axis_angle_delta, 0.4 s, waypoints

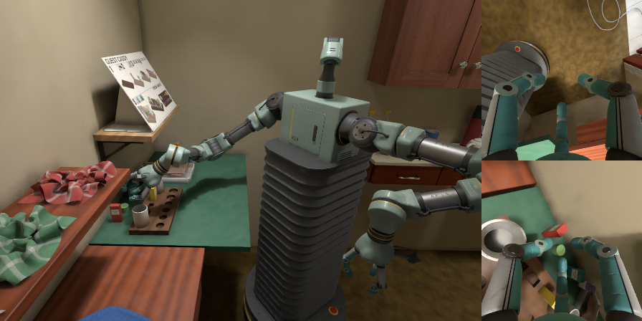R 691 -327 932, 67 -34 -66, -9 -92 38, 35, tips 0 -25 146, 22 12 147, -22 13 147. L 245 417 904, 0 0 -100, 50 87 0, 60, tips 0 38 146, 33 -19 146, -33 -19 146. Base. Camera 857 648 1511, -52 -74 -43, -82 57 4

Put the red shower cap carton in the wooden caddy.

right position: 6.2 -2.9 -4.8; rotation: -0.13 -0.14 -0.98 1.9; gripper: 3.5; thumb: 0.0 0.0 0.0; index: -0.1 0.0 0.0; middle: 0.0 0.1 0.0
left position: 0.0 0.0 0.0; rotation: -0.44 -0.89 0.09 0.1; gripper: 6.0; thumb: 0.0 0.0 0.0; index: 0.0 0.0 0.0; middle: 0.0 0.0 0.0
base: 0.0 0.0 0.0
